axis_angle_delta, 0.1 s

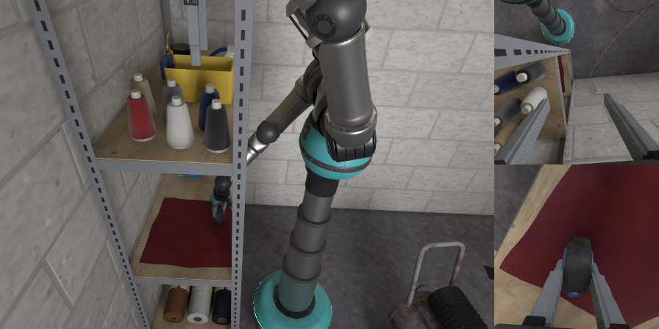R 364 -208 53, 12 -20 -97, 83 55 -1, 32. L 344 179 895, 0 0 -100, 0 100 0, 80. Camera 246 769 1079, 0 -80 -61, -100 -3 4

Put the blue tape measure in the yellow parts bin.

right position: -2.0 -0.3 1.9; rotation: 0.25 0.52 0.82 1.2; gripper: 0.0
left position: 0.0 0.0 0.0
